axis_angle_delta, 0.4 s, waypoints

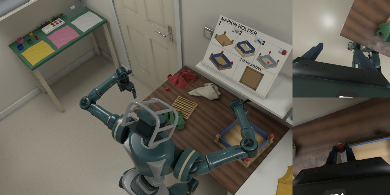R 608 -276 854, 39 -11 -91, -25 -97 1, 26. L 311 420 959, 0 1 -100, 0 -100 -1, 110. Base. Camera -430 -529 2369, 43 45 -78, 59 -80 -14

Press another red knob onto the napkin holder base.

right position: -0.1 -0.1 0.0; rotation: -0.72 -0.64 -0.26 0.2; gripper: 4.4
left position: 0.0 0.0 0.0; rotation: -0.87 -0.49 0.07 0.4
base: 0.0 0.0 0.0
